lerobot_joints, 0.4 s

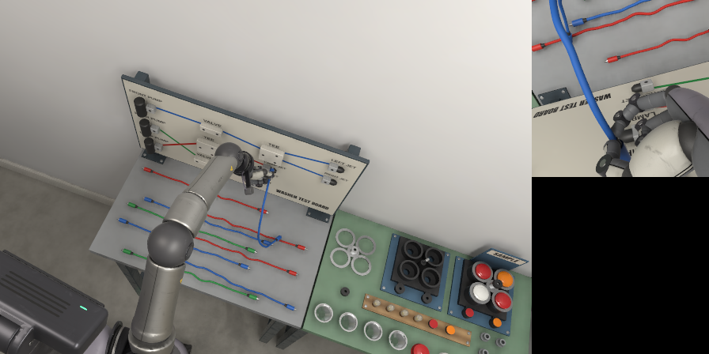R joints 141 2 -15 75 -23 -47 -99, 582 -370 286, 27 -89 -38, 8 41 -91, 0, tips 16 30 91, 19 45 93, 5 38 52, -8 37 46. Torso joints 843. Base. Camera 4 -310 1443, 45 -3 -89, 15 -98 11
{"j1.pos": 140.7, "j2.pos": 2.3, "j3.pos": -14.5, "j4.pos": 75.0, "j5.pos": -22.5, "j6.pos": -46.6, "j7.pos": -98.5, "grip.pos": 0, "thumb_x.pos": 15.7, "thumb_y.pos": 30.3, "thumb_z.pos": 90.9, "index_x.pos": 19.1, "index_y.pos": 45.3, "index_z.pos": 92.6, "middle_x.pos": 5.4, "middle_y.pos": 37.8, "middle_z.pos": 52.1, "ring_x.pos": -8.4, "ring_y.pos": 36.7, "ring_z.pos": 46.3, "t1.pos": 843.5, "forward.pos": 0.0, "left.pos": 0.0, "turn_left.pos": 0.0}

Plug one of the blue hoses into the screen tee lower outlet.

{"j1.pos": 138.2, "j2.pos": 2.3, "j3.pos": -14.8, "j4.pos": 70.4, "j5.pos": -21.0, "j6.pos": -49.1, "j7.pos": -95.7, "grip.pos": 0, "thumb_x.pos": 15.8, "thumb_y.pos": 37.9, "thumb_z.pos": 87.4, "index_x.pos": 17.6, "index_y.pos": 37.6, "index_z.pos": 88.1, "middle_x.pos": 5.3, "middle_y.pos": 37.9, "middle_z.pos": 52.5, "ring_x.pos": -8.4, "ring_y.pos": 36.7, "ring_z.pos": 46.2, "t1.pos": 843.5, "forward.pos": 0.0, "left.pos": 0.0, "turn_left.pos": 0.0}
